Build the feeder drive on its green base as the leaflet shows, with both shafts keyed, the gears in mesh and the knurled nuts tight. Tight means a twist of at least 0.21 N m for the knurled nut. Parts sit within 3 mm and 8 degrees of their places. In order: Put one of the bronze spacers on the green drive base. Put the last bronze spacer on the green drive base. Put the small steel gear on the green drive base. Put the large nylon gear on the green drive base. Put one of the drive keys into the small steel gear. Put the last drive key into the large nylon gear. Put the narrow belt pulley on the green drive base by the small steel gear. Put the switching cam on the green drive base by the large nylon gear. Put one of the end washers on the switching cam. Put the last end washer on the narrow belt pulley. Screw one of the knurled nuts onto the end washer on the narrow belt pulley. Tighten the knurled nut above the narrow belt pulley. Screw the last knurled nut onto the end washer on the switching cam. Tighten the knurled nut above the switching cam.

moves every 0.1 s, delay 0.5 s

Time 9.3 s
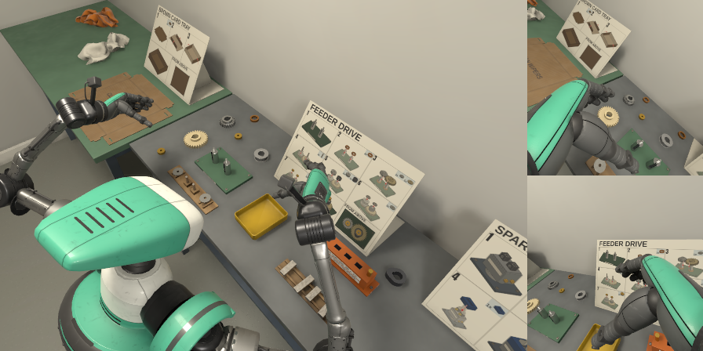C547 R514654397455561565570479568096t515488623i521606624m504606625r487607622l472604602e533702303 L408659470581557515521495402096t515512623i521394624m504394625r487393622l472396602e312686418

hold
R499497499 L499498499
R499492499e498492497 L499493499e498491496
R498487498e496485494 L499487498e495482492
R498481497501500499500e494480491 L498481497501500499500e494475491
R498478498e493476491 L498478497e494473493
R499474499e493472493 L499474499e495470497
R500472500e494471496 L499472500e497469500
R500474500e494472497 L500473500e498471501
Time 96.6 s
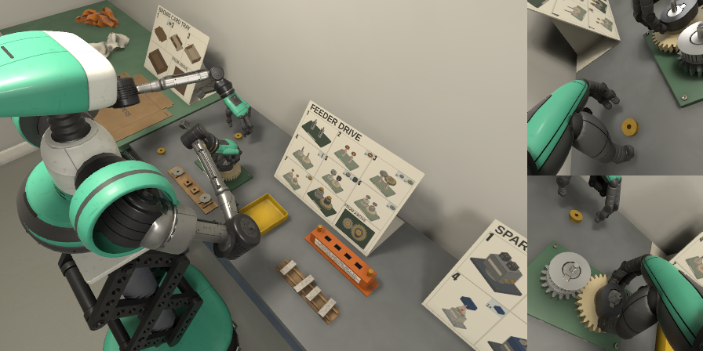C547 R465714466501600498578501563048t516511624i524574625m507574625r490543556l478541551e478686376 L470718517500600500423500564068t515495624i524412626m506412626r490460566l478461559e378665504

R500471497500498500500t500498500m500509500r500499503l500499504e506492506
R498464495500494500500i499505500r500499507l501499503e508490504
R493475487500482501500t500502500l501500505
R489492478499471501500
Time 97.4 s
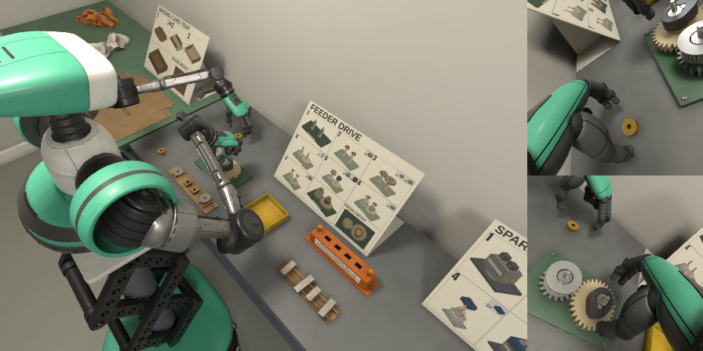C547 R464702465501600498575501566067t516505624i524586625m507587625r490541561l478539554e481682378 L470718517500600500423500564068t515495624i524412626m506412626r490460566l478461559e378665504

R486509474501463501500
R487509473500464501500
R487509473500464501500
R487510474500464501500
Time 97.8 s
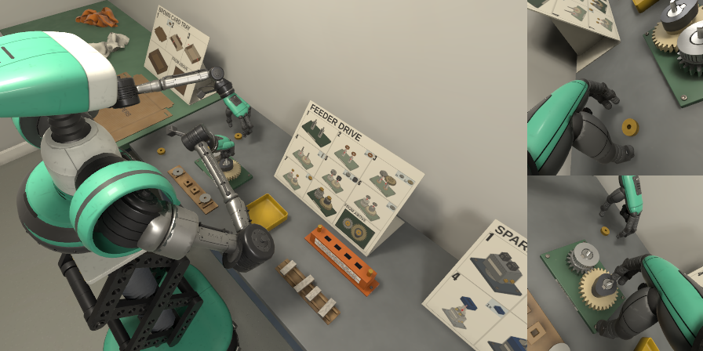C547 R459701455501600498537502593066t515506624i523587625m507587625r490540565l478539559e487680362 L470718517500600500423500564068t515495624i524412626m506412626r490460566l478461559e378665504

R488515477500468501500
R491520482500474501500
R495521489500484501500
R498518495
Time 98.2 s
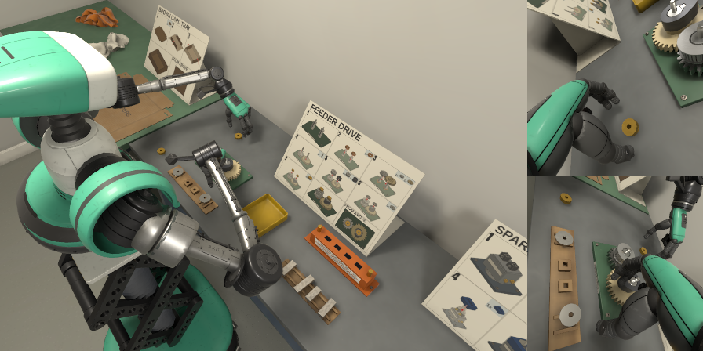C547 R453705444501600499484501599066t515506624i523587625m507587625r490540566l478539559e491675346 L470718517500600500423500564068t515495624i524412626m506412626r490460566l478461559e378665504

R499511498
R500504500500500500500
hold
hold
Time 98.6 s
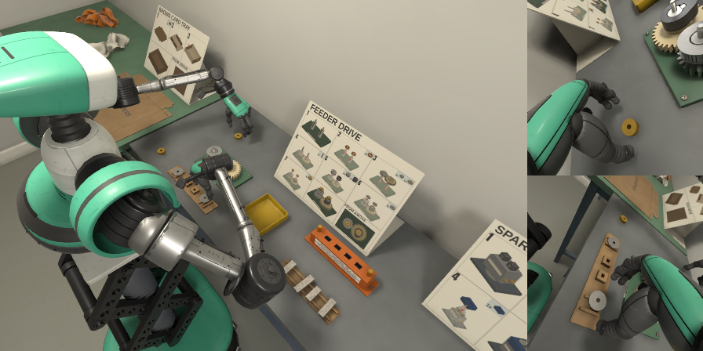C547 R448711435501600500441500581066t515506624i523587625m507587625r490540566l478539559e492671338 L470718517500600500423500564068t515495624i524412626m506412626r490460566l478461559e378665504

R499501506t500504500i500498500m500497500
R498503511t500506500i500495500m500495500
R499508509m500495500
R500513505t499504500i500495500m500496500
